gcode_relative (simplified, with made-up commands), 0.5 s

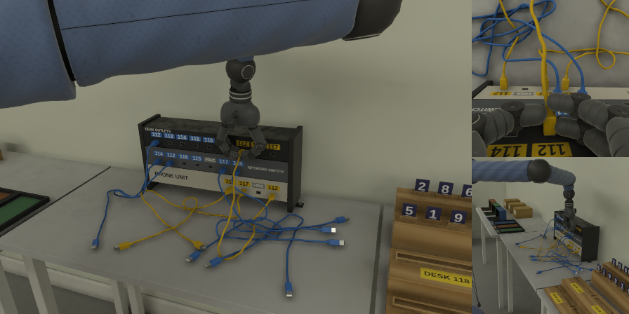R 800 -363 180, 12 8 -99, 8 99 9, 3, tips 0 -16 158, 15 5 160, -15 15 161. Base. Camera -197 -680 624, 87 29 -39, 30 -95 -4

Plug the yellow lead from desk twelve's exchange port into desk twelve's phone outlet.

G91 G1 X8.5 Y-0.8 Z0.4 A-0.1 B0.1 C0.3 S0.0
